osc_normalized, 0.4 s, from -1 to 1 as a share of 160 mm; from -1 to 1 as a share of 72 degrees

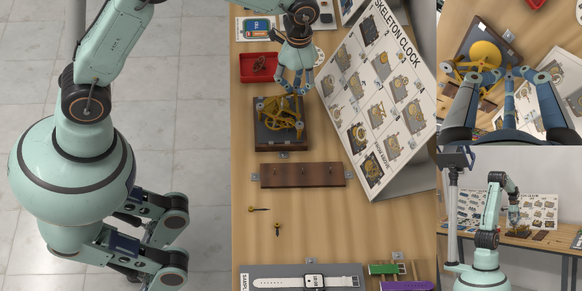R 475 52 82, 0 0 -100, 98 18 0, 14, tips 0 -15 146, 13 6 147, -13 8 146. Base. Camera 302 -1231 1315, -2 66 -75, 100 -2 -4

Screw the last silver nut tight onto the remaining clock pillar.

[0.001, 0.002, -0.001, 0.003, -0.002, -0.708, 1.00, 0.000, 0.000, 0.000, 0.000, 0.000, 0.000, 0.000, 0.000, 0.000, 0.000, 0.000, 0.000]
